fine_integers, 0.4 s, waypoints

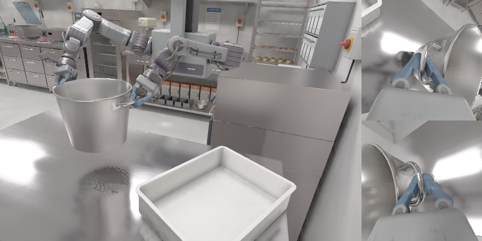R 540 -296 268, 68 20 -70, -1 -96 -28, 0. L 541 17 269, 64 -31 -70, 0 -91 41, 0. Base. Camera 1176 388 546, -86 -28 -42, -33 94 5
53996,-29616,26801,-26739,1613,-10523,0,54127,1674,26881,25758,1997,9370,0,0,0,0

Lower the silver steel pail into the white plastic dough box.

54775,-26732,28742,-26768,1423,-10577,0,54866,4558,28908,25802,1940,9362,20,-1,1,0
